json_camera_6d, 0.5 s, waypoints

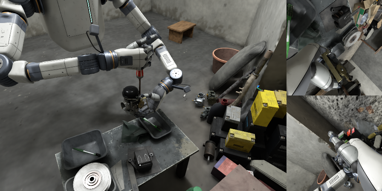R 17 -180 662, 49 -52 70, 87 30 -39, 0, tips 66 94 80, 22 42 71, 4 41 72, -11 37 70, -29 45 74. L -21 43 748, -85 12 -52, 10 -92 -37, 50, tips 12 -13 125, 23 -70 125, 5 -87 125, -17 -84 121, -26 -74 109. Camera 916, -2 -77 -64
{"right": {"position": [0.017, -0.180, 0.662], "rotation": [0.010, -0.798, -0.602, 0.869, 0.305, -0.389], "gripper": 0.000, "thumb": [0.066, 0.094, 0.080], "index": [0.022, 0.042, 0.071], "middle": [0.004, 0.041, 0.072], "ring": [-0.011, 0.037, 0.070], "little": [-0.029, 0.045, 0.074]}, "left": {"position": [-0.021, 0.043, 0.748], "rotation": [0.525, 0.368, -0.768, 0.102, -0.923, -0.372], "gripper": 0.050, "thumb": [0.012, -0.013, 0.125], "index": [0.023, -0.070, 0.125], "middle": [0.005, -0.087, 0.125], "ring": [-0.017, -0.084, 0.121], "little": [-0.026, -0.074, 0.109]}}

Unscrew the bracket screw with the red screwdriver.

{"right": {"position": [0.046, -0.170, 0.641], "rotation": [0.013, -0.786, -0.618, 0.519, 0.534, -0.667], "gripper": 0.000, "thumb": [0.064, 0.096, 0.080], "index": [0.022, 0.043, 0.067], "middle": [0.005, 0.043, 0.068], "ring": [-0.011, 0.039, 0.067], "little": [-0.029, 0.045, 0.073]}, "left": {"position": [-0.019, 0.044, 0.746], "rotation": [0.707, 0.275, -0.652, 0.029, -0.932, -0.362], "gripper": 0.036, "thumb": [0.016, -0.040, 0.120], "index": [0.020, -0.056, 0.122], "middle": [0.005, -0.070, 0.122], "ring": [-0.010, -0.077, 0.120], "little": [-0.034, -0.073, 0.110]}}
